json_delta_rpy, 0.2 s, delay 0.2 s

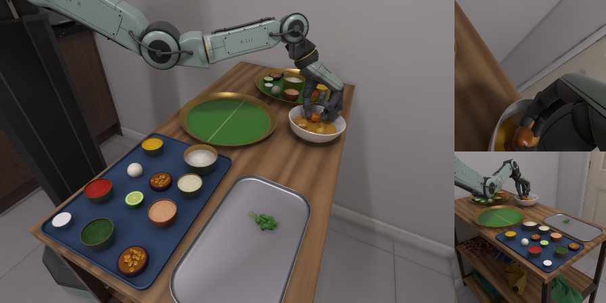R 690 517 61, 9 -14 -99, 86 51 0, 25, tips 19 33 149, 31 78 151, 8 76 150, -13 51 69. Base. Camera 874 -172 456, -46 60 -65, 77 63 4

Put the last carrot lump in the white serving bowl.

{"arm": {"grip": 0.25, "thumb": {"thumb_x": -0.3, "thumb_y": -1.6, "thumb_z": 0.2}, "index": {"index_x": 1.0, "index_y": 1.7, "index_z": 0.4}}}
